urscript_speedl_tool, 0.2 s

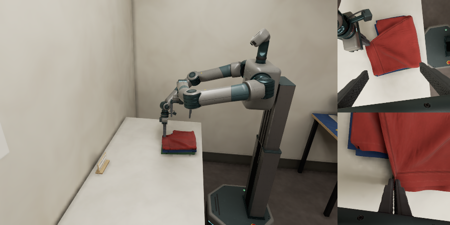R -10 1013 1701, 1 98 -21, -1 -21 -98, 4. L 111 764 1584, 1 100 10, 99 1 -10, 128. Base. Camera 1869, 1 42 91, 100 -3 0

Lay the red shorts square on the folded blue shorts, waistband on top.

speedl(in_tool([-0.002, -0.001, 0.001, -0.01, 0.02, 0.00]), a=5) # right
rq_move(200) # right
speedl(in_tool([0.000, 0.000, 0.000, 0.00, 0.00, 0.00]), a=5) # left
rq_move(0) # left
set_base([0.000, 0.000, 0.00])
